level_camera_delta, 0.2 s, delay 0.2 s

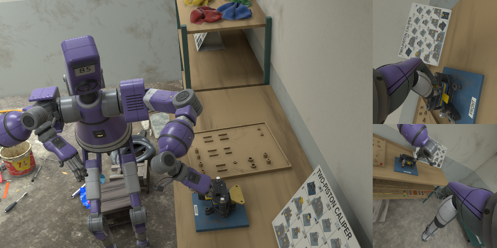R -469 925 1148, 1 100 0, 83 0 -56, 96, tips 15 -12 123, 21 106 124, 4 106 125, -13 107 122. L -5 1063 1134, 27 86 43, -87 3 48, 1, tips 15 -35 124, 17 -57 125, 7 -45 63, -10 -43 56. Base. Camera 2014, -4 55 83, 100 7 0

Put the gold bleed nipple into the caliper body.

R500500500 L498538493499500499499t501489497i501510496m500500500r500500500 B500500500
